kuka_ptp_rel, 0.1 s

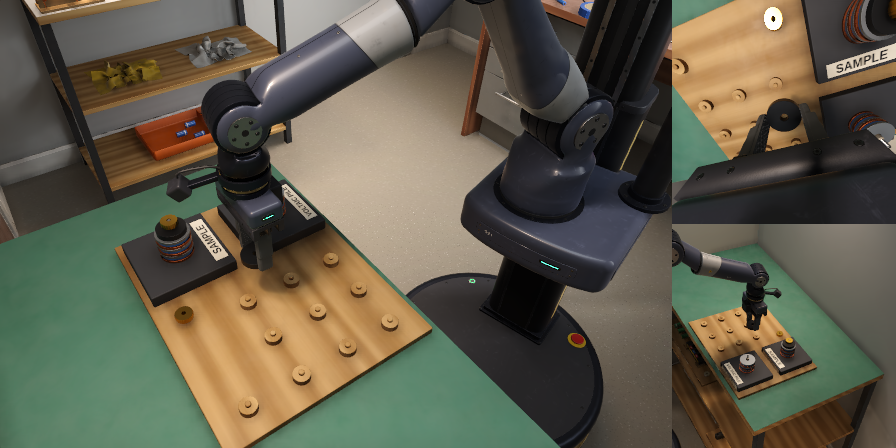R joints 25 46 65 0 69 -11, 555 -231 108, 0 0 -100, -25 -97 0, 46. Torso joints 452. Base. Camera 885 209 656, -56 -48 -68, -66 75 1

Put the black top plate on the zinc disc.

PTP_REL {A1 2.28, A2 -1.31, A3 1.54, A4 -0.01, A5 -0.23, A6 -2.27}
GRIP(32.7)
